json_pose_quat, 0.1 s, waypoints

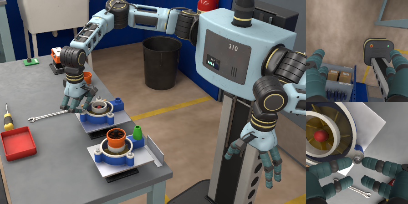R 536 -301 940, 0 0 -100, 93 37 0, 13, tips 19 -15 109, 19 15 109, -19 14 109, -19 -14 109. L 372 333 1046, 0 0 -100, 0 -100 0, 112, tips 19 66 131, 19 -66 131, -19 -66 131, -19 66 131. Base. Camera 1029 686 1682, -55 -64 -54, -77 64 3
{"right": {"position": [0.536, -0.301, 0.940], "rotation": [0.002, -0.559, -0.829, 0.000], "gripper": 0.013, "thumb": [0.019, -0.015, 0.109], "index": [0.019, 0.015, 0.109], "middle": [-0.019, 0.014, 0.109], "ring": [-0.019, -0.014, 0.109]}, "left": {"position": [0.372, 0.333, 1.046], "rotation": [0.001, 1.000, 0.001, -0.001], "gripper": 0.112, "thumb": [0.019, 0.066, 0.131], "index": [0.019, -0.066, 0.131], "middle": [-0.019, -0.066, 0.131], "ring": [-0.019, 0.066, 0.131]}, "base": [0.000, 0.000, 0.000]}

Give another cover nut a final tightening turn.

{"right": {"rotation": [0.002, -0.545, -0.838, 0.000], "index": [0.019, 0.014, 0.110], "middle": [-0.019, 0.014, 0.108]}, "base": [0.001, 0.000, 0.000]}
